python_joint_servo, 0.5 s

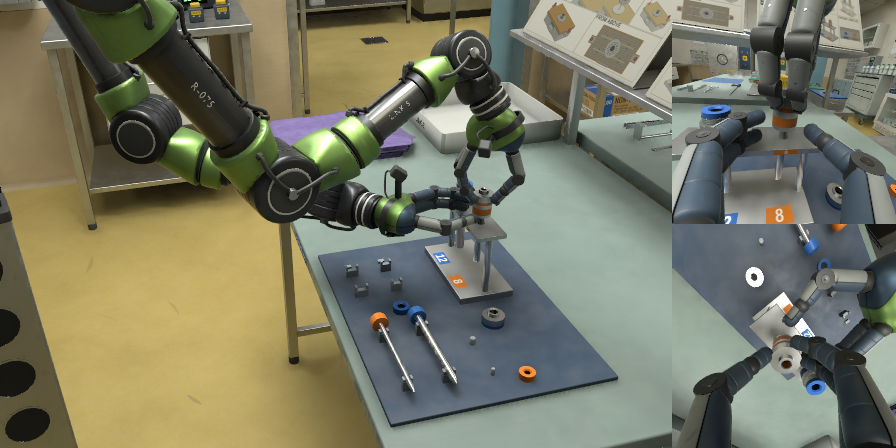R joints 0 25 91 -26 -91 -137, 638 -260 198, -4 6 -100, -66 75 7, 22, tips 0 -20 145, 12 15 147, -12 23 146. L joints -39 17 59 114 -31 -28, 616 -239 164, 89 -45 0, -45 -89 0, 43, tips 0 31 145, 12 -28 147, -12 -31 146. Torso joints 739. Base. Camera -81 -1025 735, 43 75 -50, 86 -51 -2
right.servo_j([-0.004, 0.441, 1.596, -0.453, -1.582, -2.400])
right.gripper.move(0.022)
right.move_thumb(0.000, -0.020, 0.145)
right.move_index(0.012, 0.015, 0.147)
right.move_middle(-0.012, 0.023, 0.146)
left.servo_j([-0.681, 0.296, 1.037, 1.998, -0.532, -0.484])
left.gripper.move(0.043)
left.move_thumb(0.000, 0.031, 0.145)
left.move_index(0.012, -0.028, 0.147)
left.move_middle(-0.012, -0.031, 0.146)
torso.move(0.739)
base.move(0.000, 0.000, 0.000)

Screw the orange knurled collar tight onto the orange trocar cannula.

right.servo_j([-0.003, 0.431, 1.561, -0.450, -1.544, -2.385])
right.gripper.move(0.007)
right.move_thumb(0.000, -0.008, 0.141)
right.move_index(0.012, 0.013, 0.146)
right.move_middle(-0.012, 0.004, 0.139)
left.servo_j([-0.696, 0.195, 1.178, 1.948, -0.504, -0.424])
left.gripper.move(0.041)
left.move_thumb(0.000, 0.029, 0.145)
left.move_middle(-0.012, -0.029, 0.146)
